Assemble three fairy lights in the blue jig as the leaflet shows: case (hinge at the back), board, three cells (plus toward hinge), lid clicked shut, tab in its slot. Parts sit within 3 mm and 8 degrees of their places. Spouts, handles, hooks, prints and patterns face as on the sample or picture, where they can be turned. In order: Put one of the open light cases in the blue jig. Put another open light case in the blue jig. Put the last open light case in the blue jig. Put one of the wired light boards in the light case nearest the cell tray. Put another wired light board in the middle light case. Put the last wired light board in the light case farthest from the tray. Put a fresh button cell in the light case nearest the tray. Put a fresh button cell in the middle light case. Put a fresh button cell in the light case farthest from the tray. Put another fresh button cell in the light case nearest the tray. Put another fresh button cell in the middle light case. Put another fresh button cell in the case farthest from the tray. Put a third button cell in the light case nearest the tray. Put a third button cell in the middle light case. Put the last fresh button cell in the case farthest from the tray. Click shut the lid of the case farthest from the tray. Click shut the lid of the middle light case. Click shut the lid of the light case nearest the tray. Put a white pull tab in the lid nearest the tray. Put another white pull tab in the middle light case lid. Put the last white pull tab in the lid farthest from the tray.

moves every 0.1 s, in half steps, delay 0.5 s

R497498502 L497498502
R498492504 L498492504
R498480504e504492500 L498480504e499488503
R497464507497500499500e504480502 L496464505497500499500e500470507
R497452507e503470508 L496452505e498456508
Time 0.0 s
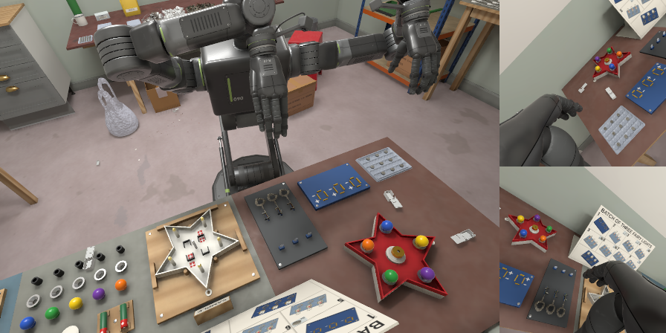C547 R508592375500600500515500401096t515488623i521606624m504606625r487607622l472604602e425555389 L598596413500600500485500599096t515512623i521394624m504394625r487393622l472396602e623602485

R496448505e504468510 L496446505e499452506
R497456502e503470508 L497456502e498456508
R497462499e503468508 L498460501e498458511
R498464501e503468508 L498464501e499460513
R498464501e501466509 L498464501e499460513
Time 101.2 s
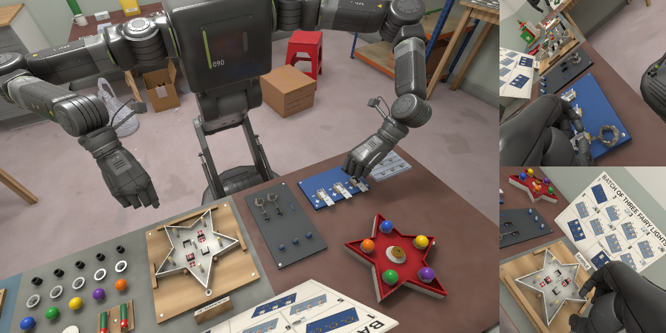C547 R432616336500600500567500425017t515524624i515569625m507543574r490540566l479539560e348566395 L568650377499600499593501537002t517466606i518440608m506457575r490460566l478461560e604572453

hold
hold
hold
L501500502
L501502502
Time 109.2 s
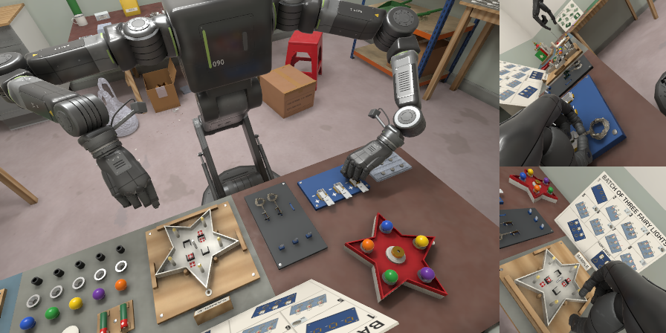C547 R432616336500600500567500425017t515524624i515569625m507543574r490540566l479539560e349565395 L566657376484598487591520535000t518462605i519447608m507455562r490458556l478458551e604580456

Lt500507500i499491499m500501503r500501502l500501501
Lt500508502i499491500m500501506r500501504l501503503
Lt500504501l501503504
Lm500500506r500501506l501501505
Lt500501500m500500506l500500504
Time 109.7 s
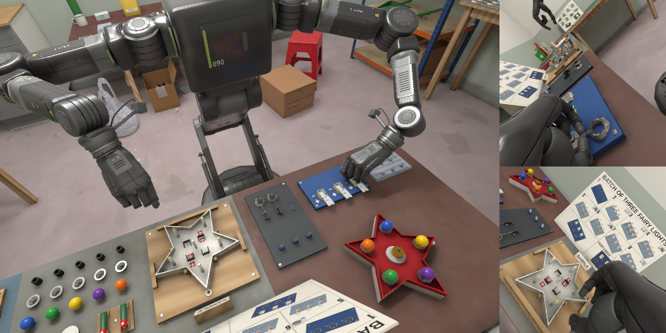C547 R432616336500600500567500425017t515524624i515569625m507543574r490540566l479539560e349565395 L566657376484598487591520535000t518463606i519446608m507455562r490458556l478458551e604580456

L500498500r500500504l500500502
L500496500m500500503r500500502l500500502
L500490500r500500502
L500486500502498499500r500500502l501500502
L498484501503494498500
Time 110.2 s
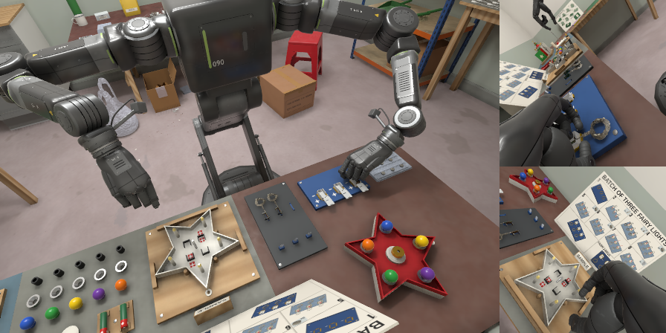C547 R432616336500600500567500425017t515524624i515569625m507543574r490540566l479539560e349565395 L566657376484598487591520535009t518470606i518436608m507456569r490460561l478461555e604580456

L498480501504488495500
L500478500507480493500
L499478498511474491500m500500501e506464506
L499482498511470491500e504462500
L501486497510466494500
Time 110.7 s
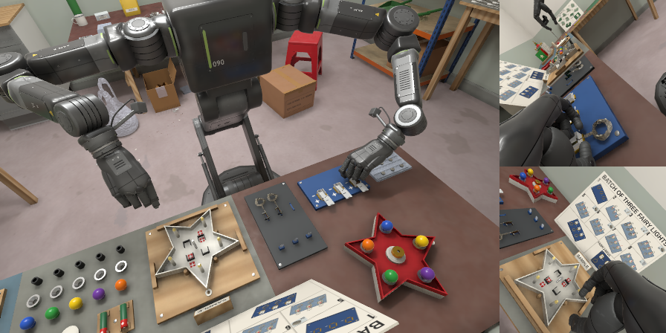C547 R432616336500600500567500425017t515524624i515569625m507543574r490540566l479539560e349565395 L566655376484598487591519536010t518471606i518436608m507456574r490460565l478461558e604579456

L502490496506462498500
L504492495502462499500
L506494494500462500500
L505496492498462501500
L504498495498460501500e500476500
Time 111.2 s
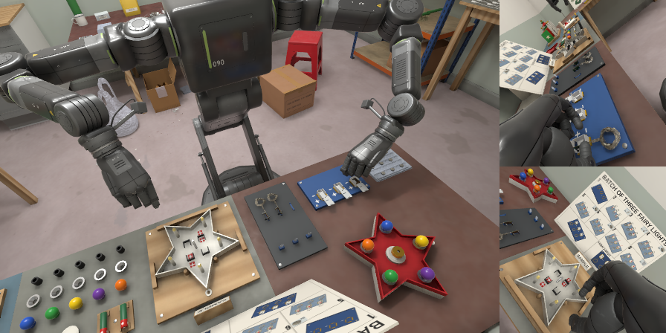C547 R432616336500600500567500425017t515524624i515569625m507543574r490540566l479539560e349566395 L566650376493599493584510554010t518471606i518436608m507456574r490460566l479461559e605572458

L504498495500460500500e500482500
L503498493499464503500e500500504
L503498493499464503500e501524513
L504498495498462501500
L507498493497460499500
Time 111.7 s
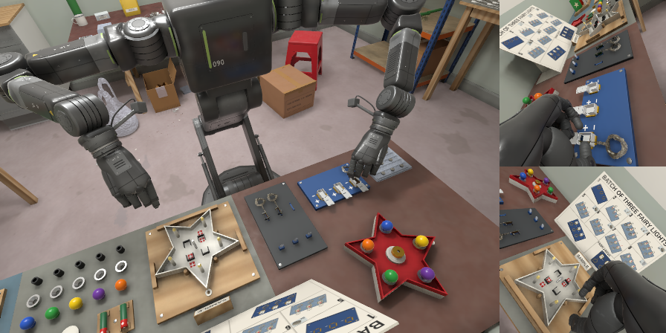C547 R432616336500600500567500425017t515524624i515569625m507543574r490540566l479539560e349566395 L567649374496600493560508580010t518471606i518436608m507456574r490460566l479461559e606565460

L506496491497460499500
L506496491498460501500
L505496492498460501500
L505496492497460499500
L505498492497460499500
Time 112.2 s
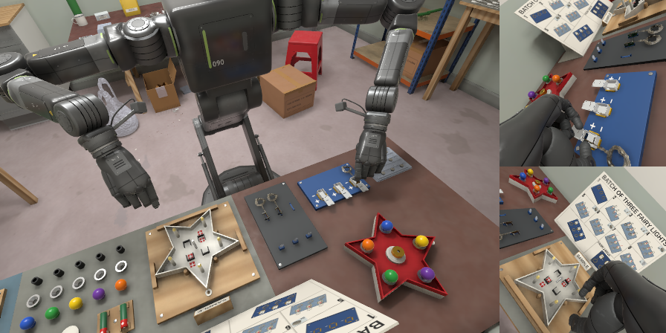C547 R432616336500600500567500425017t515524624i515569625m507543574r490540566l479539560e348565395 L568649373497600491530509595010t518471606i518436608m507456574r490460566l479461559e606567463

L503500493497462499500
L501502494500468500500
L502502496500474500500
L503502498500482500500e497504483
L502504499500488500500
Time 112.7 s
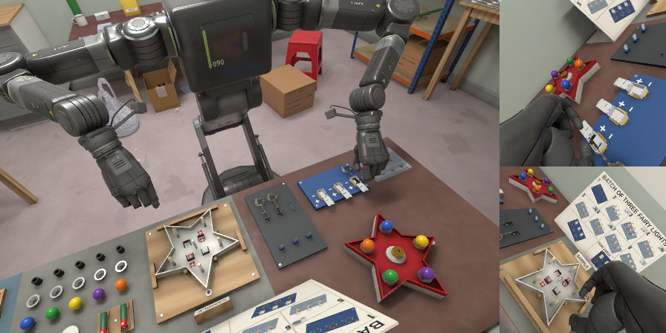C547 R432616336500600500567500425017t515524624i515569625m507543574r490540566l479539560e349565395 L570648371501599489493511599010t518471606i518436608m507456574r490460566l479461559e606575464

L502502499
hold
hold
hold
L502502499
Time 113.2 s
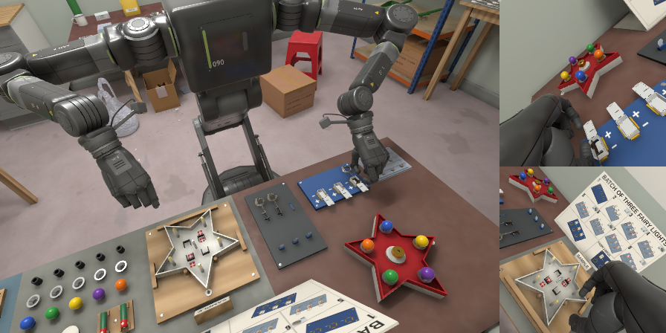C547 R432616336500600500567500425017t515524624i515569625m507543574r490540566l479539560e349566395 L570649369504599489467512594010t518471606i518436608m507456574r490460566l479461559e605579459

L501506497500498500500
L502512496
L502514496499498498500
L502514496
L501512497
L502510499
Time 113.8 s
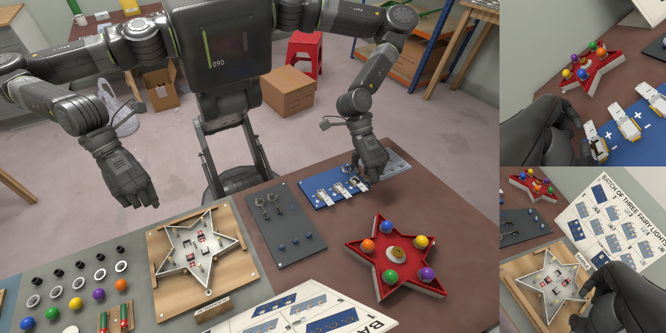C547 R432616336500600500567500425017t515524624i515569625m507543574r490540566l479539560e349566395 L571649369504599489465512593010t518471606i518436608m507456574r490460566l479461559e604579458

L500508500
L500500500
L501492502
L501484502
L500478500
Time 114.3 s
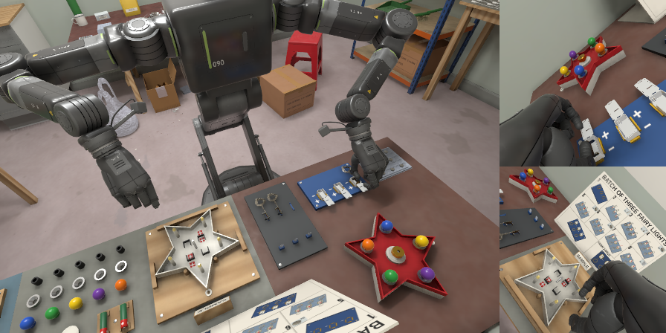C547 R432616336500600500567500425017t515524624i515569625m507543574r490540566l479539560e348566395 L571653368505599489464512592010t518471606i518436608m507456574r490460566l479461559e604581457

L500478500
L501484502
L501490502
hold
hold
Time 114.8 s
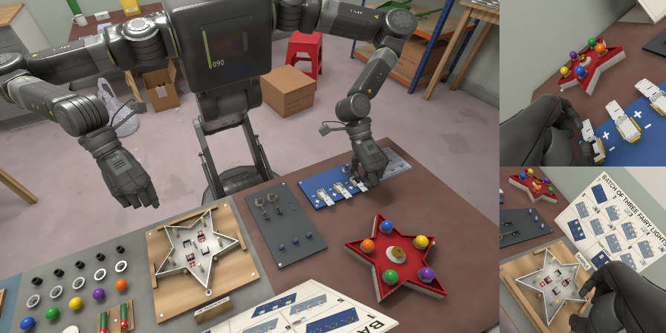C547 R432616336500600500567500425017t515524624i515569625m507543574r490540566l479539560e349566395 L571653368505599489464512592010t518471606i518436608m507456574r490460566l479461559e604581457

hold
L500494500
L500486500
L492478498501500502500
L478476495e498486482
L454480487503500501500
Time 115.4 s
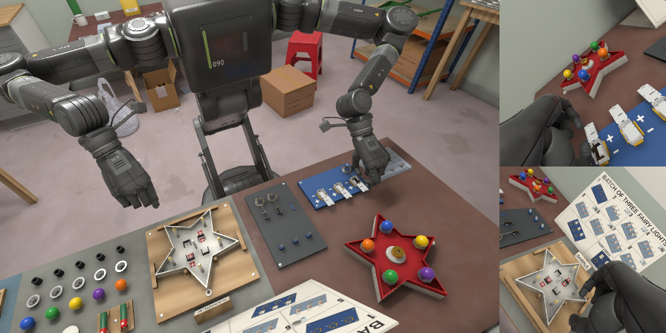C547 R432616336500600500567500425017t515524624i515569625m507543574r490540566l479539560e349566395 L571649368505599489464512592010t518471606i518436608m507456574r490460566l479461559e604580458

L431486477503500501500
R500500500 L411498471506500501500
L397506468507498503500e456522405
L390508468507498503500e447520401
L393506468506500501500e441520407
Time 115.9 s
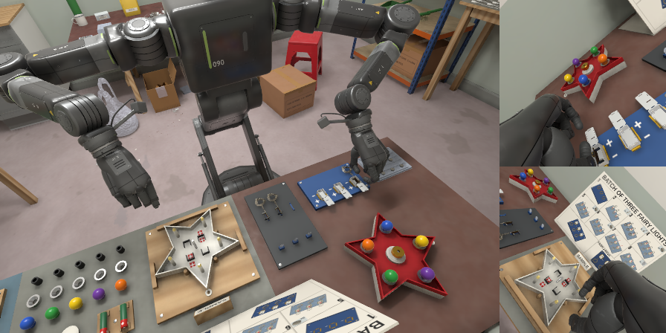C547 R432616336500600500567500425017t515524624i515569625m507543574r490540566l479539560e349566395 L568645367504599489463512592010t518471606i518436608m507456574r490460566l479461559e604578456

L392506467504500502500e433522410
L394508467504500502500e429522417
L395508469505500504500e424518425
L401508470507500503500
L418512476
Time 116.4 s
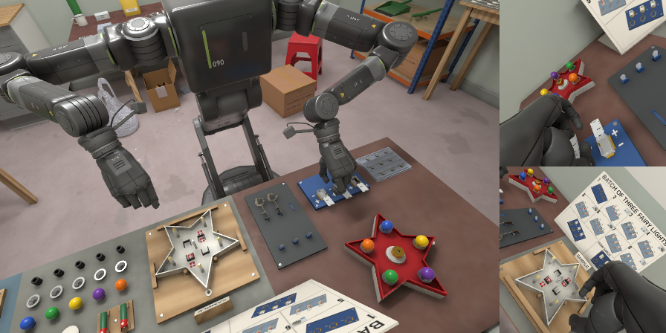C547 R432616336500600500567500425017t515524624i515569625m507543574r490540566l479539560e348565395 L542645359503600494463506593010t518471606i518436608m507456574r490460566l479461559e595582435

L440518484
L467520493501500502500
L487520499
L498516501
L501510502
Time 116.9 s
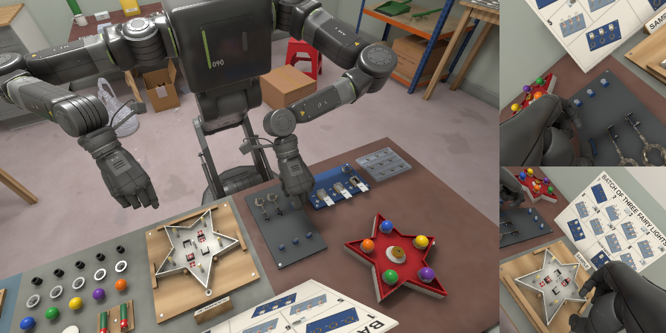C547 R431616336500600500567500425017t515524624i515569625m507543574r490540566l479539560e349565395 L514648350501600500462501593010t518471606i518436608m507456574r490460566l479461559e576587414

L501504502
L501500502
hold
hold
hold
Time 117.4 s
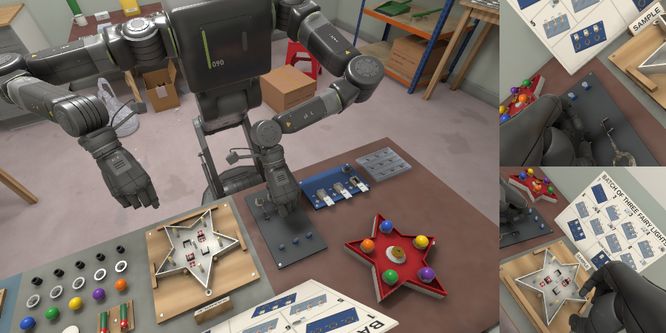C547 R432616336500600500567500425017t515524624i515569625m507543574r490540566l479539560e349566395 L508653349500600501462499593010t518471606i518436608m507456574r490460566l479461559e568592409

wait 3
L504500502
L504504502
L501510502
L500512500
L501508502
L501504502
L501502502e498496497
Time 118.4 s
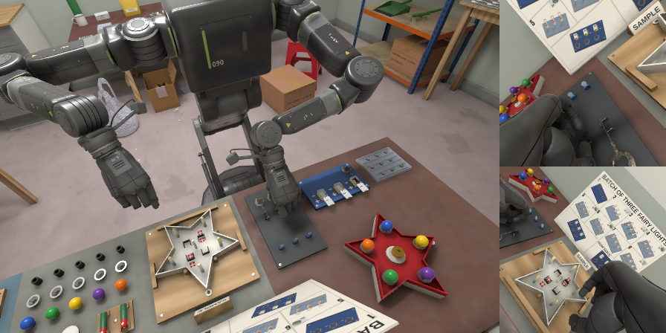C547 R431616336500600500567500425017t515524624i515569625m507543574r490540566l479539560e349566395 L508654349500600500462500593010t518471606i518436608m507456574r490460566l479461559e568592410

hold
hold
Lt500498501i500503500
Lt500496501i501505500
Lt500496500
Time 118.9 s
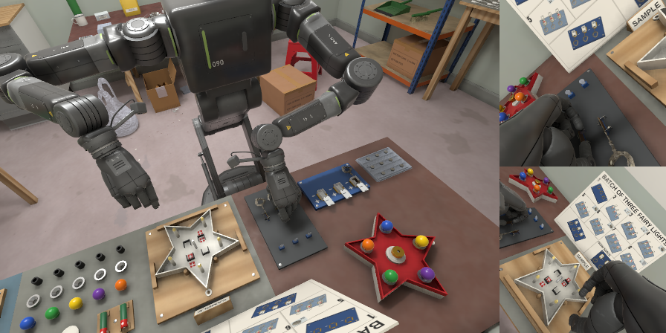C547 R432616336500600500567500425017t515524624i515569625m507543574r490540566l479539560e349566395 L508656348500600500462500593010t518471606i518436608m507456574r490460566l479461559e567594410

Lt500501500i500501500
Lt500498498i500503498m500500499r500500499
Lt499497498i500504497m500500497r500500497l500500497
Lt499498499i500502499
L502496503t499498499i500503499m500500497r500500497
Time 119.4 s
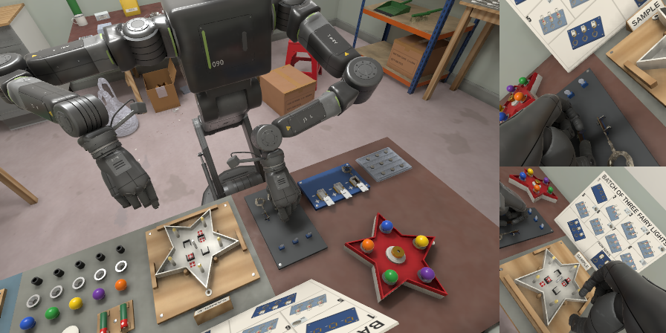C547 R431616336500600500567500425017t515524624i515569625m507543574r490540566l479539560e349566395 L508656348500600501462499593008t518470607i518438608m507456574r490460566l479461559e567593409

L502494503m500500497r500499497l500499498
L501490502m500500497
L501484502
L498478508
L495474515
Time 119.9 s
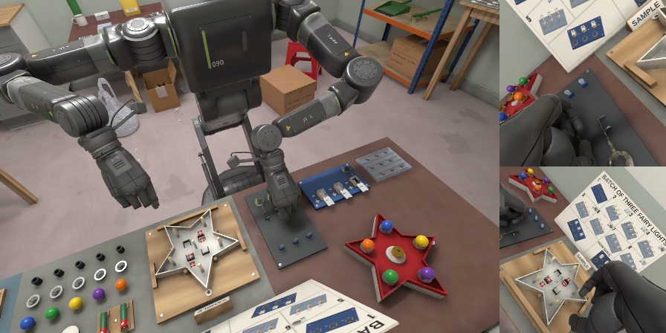C547 R431616336500600500567500425017t515524624i515569625m507543574r490540566l479539560e349566395 L508656348500600501462500593007t518469606i518438608m507456572r490460563l479461557e567593409

L490468525
L488460534
L489452542e508478497
L494446544
L512444542
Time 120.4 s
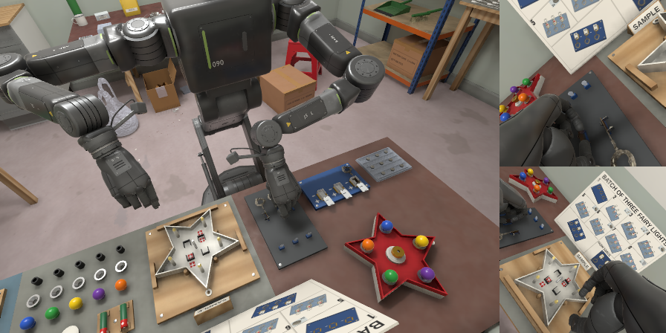C547 R432616336500600500567500426017t515524624i515569625m507543574r490540566l479539560e349566395 L508653350500600500462500593007t518469606i518438608m507456569r490459561l478460555e568592409

L531448542
L560460543i501504498m500500499
L583476545t501497499r500499499l501500499e572476558
L598488542e580476575
L603496544500500500500t500498499i500503498e577480588
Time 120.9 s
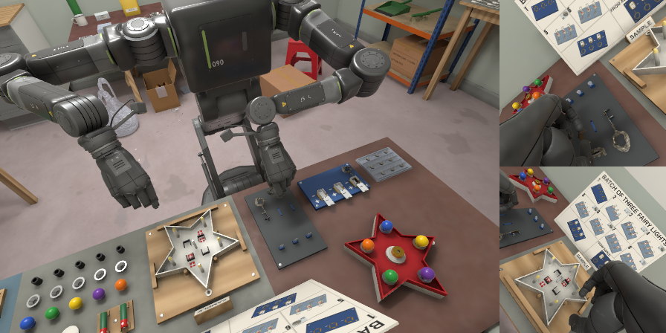C547 R431616336500600500567500425017t515524624i515569625m507543574r490540566l479539560e349565395 L505641359500600500462500593007t518469606i518438608m507456569r490459561l478460555e570587409

L603502544e572484599
L599504541e562484603
L585512537l500500501e546490592
L569520527e532496577
L548528512e517502549
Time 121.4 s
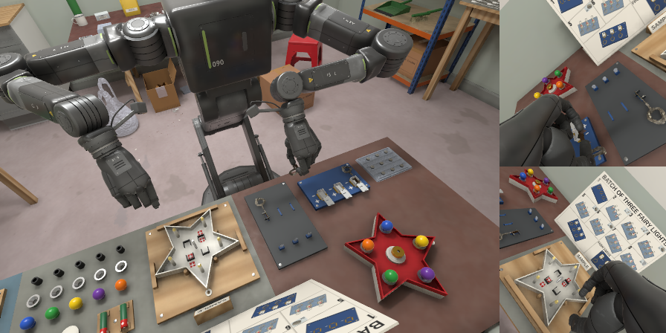C547 R432616336500600500567500426017t515524624i515569625m507543574r490540566l479539560e349566395 L525634370500600500462500593007t518469607i518438608m507456568r490459560l479460554e586581422

L529532498
L519532481
L516526469
L516522462
L516522462
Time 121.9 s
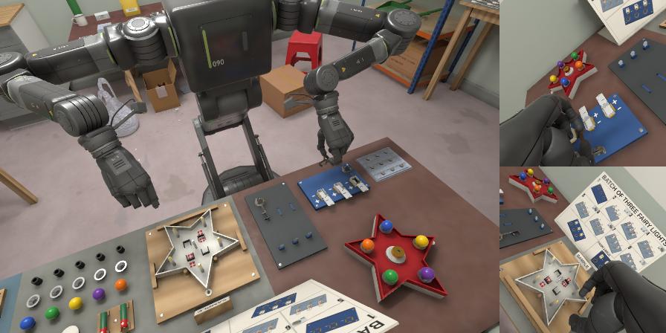C547 R432616336500600500567500425017t515524624i515569625m507543574r490540566l479539560e348565395 L547637379500600500462500593007t518469607i518438608m507456568r490458560l479459555e601578447

L515524467
L512526474
L509520480
L507516489
L504512495
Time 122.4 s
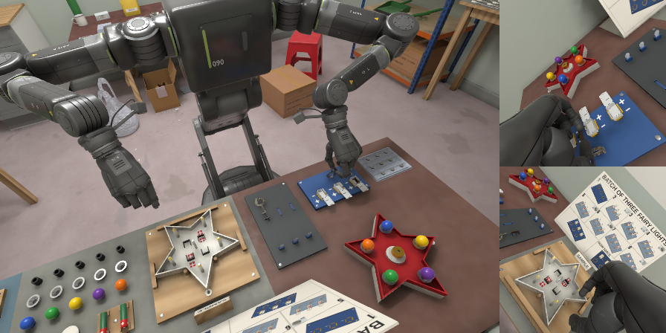C547 R432616336500600500567500425017t515524624i515569625m507543574r490540566l479539560e348565395 L552645372500600500462500593007t518469607i518438608m507456568r490458560l479459555e601581448

L501506497
L502502499
hold
hold
hold
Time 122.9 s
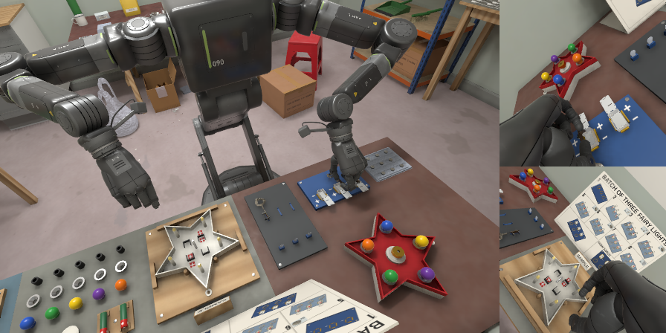C547 R432616336500600500567500425017t515524624i515569625m507543574r490540566l479539560e348565395 L554651367500600500462500593007t518469607i518438608m507456568r490458560l479459555e599584445

L501500502501498502500
L500502500500498504500
L500504500
L501506502501500502500
L501504502
L500502500e501492494
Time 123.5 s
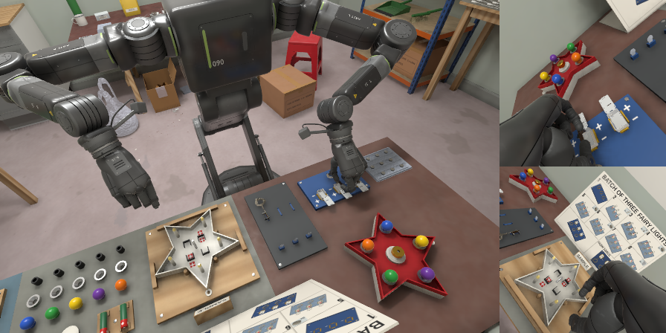C547 R432616336500600500567500425017t515524624i515569625m507543574r490540566l479539560e348565395 L554652366500600500462500593007t518469607i518438608m507456568r490458560l479459555e599584445

L501500502e501494497
L503500501
hold
hold
L501500502
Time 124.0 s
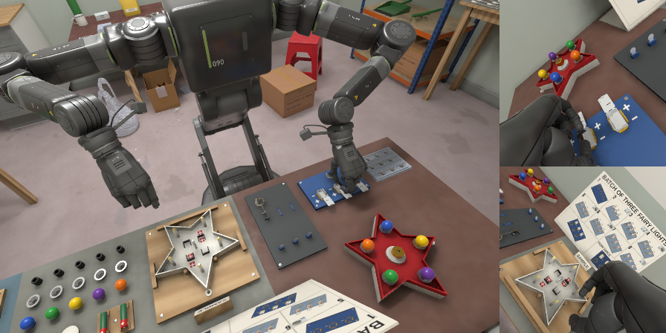C547 R432616336500600500567500425017t515524624i515569625m507543574r490540566l479539560e348565395 L554653366498600501461498592007t518469607i518438608m507456568r490458560l479459555e599585445

hold
hold
L500500500
hold
L501502502
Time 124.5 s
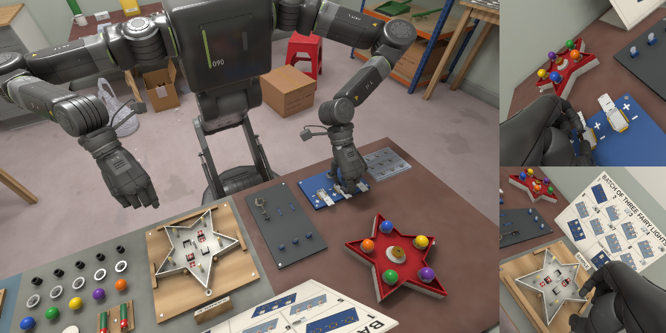C547 R432616336500600500567500425017t515524624i515569625m507543574r490540566l479539560e348565395 L555653366498600501462498592007t518469607i518438608m507456568r490458560l479459555e599584445

hold
hold
L501500502
L501498502t500497498i500504499l500500499
L501496502m500500499
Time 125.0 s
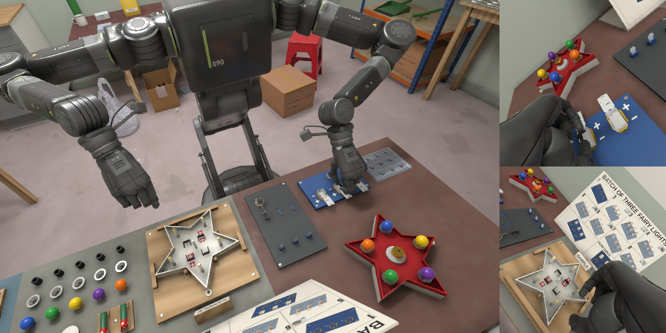C547 R432616336500600500567500425017t515524624i515569625m507543574r490540566l479539560e348565395 L554653366498600501462498592007t518469607i518438608m507456568r490458560l479459555e599584445

L501492502t500498499i500503500
L501490502
L501490502i501503499m500500501
L500492500l501500501
L500494500
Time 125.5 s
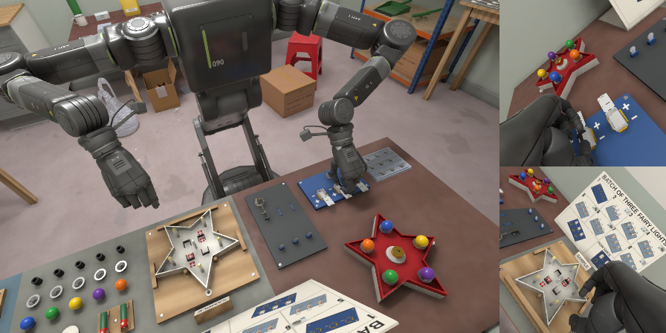C547 R432616336500600500567500425017t515524624i515569625m507543574r490540566l479539560e348565395 L554653366498600501462498592007t518469606i518438608m507456568r490458560l479459555e599584445

hold
hold
hold
L503502501493498500500
L501504502486498497500
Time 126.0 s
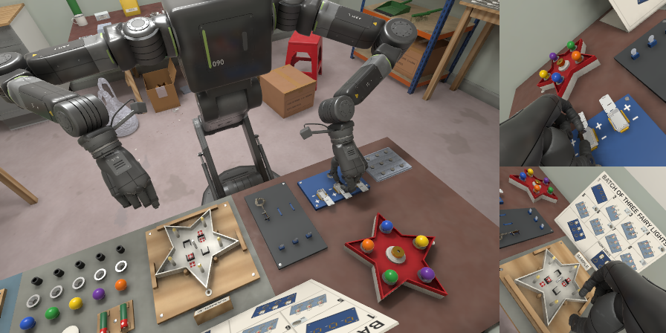C547 R432616336500600500567500425017t515524624i515569625m507543574r490540566l479539560e348565395 L555652366498600501461498592007t518469606i518438609m507456568r490458560l479460554e599583445

L499506503
L500504500
L500504500
hold
L501502502
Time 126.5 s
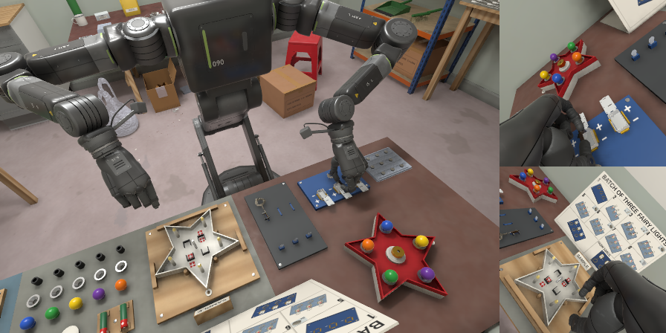C547 R432616336500600500567500425017t515524624i515569625m507543574r490540566l479539560e348565395 L555651366498600499461500592007t518469606i518438609m507456568r490458560l479460555e599584445

hold
L504500502
L504500502
hold
L500500500
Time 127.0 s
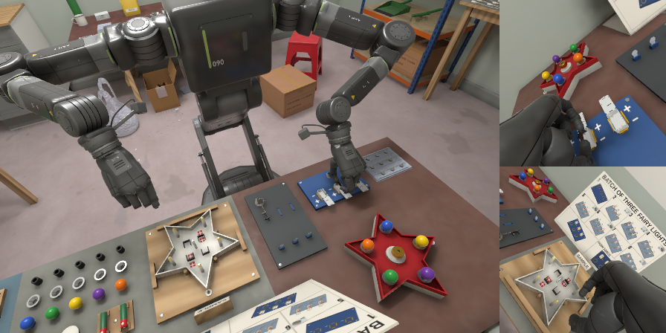C547 R432616336500600500567500425017t515524624i515569625m507543574r490540566l479539560e348565395 L554653366499600495461504592007t518469606i518438609m507456568r490458560l479460555e599585446

hold
L500500500
hold
L501500502
hold
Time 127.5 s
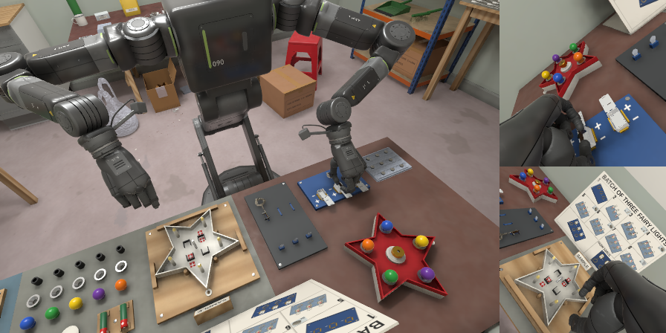C547 R432616336500600500567500425017t515524624i515569625m507543574r490540566l479539560e348565395 L555653366499600495461504592007t518469606i518438609m507456568r490458560l479460555e599586447

hold
hold
Lt500499499i500502499
Lt501500500i500501500
Lt500501500i500499500
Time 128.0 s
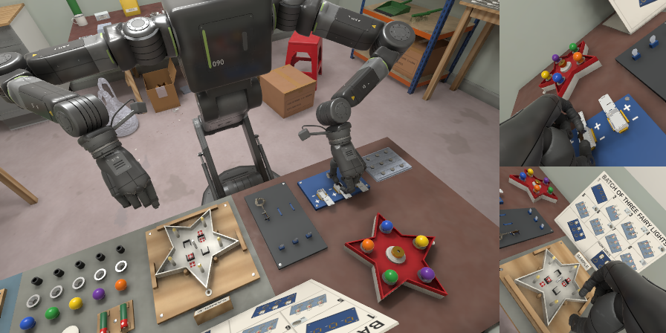C547 R432616336500600500567500425017t515524624i515569625m507543574r490540566l479539560e348565395 L555654366499600495461504592007t518469606i518438609m507456568r490458560l479460555e599586446

Lt500502500i500498500
Lt500503500i500497500
Lt500501500m500500503r500500502l500500502
Li499499499m500500504
Lt499499500m500500505
Lr500500502l500500502
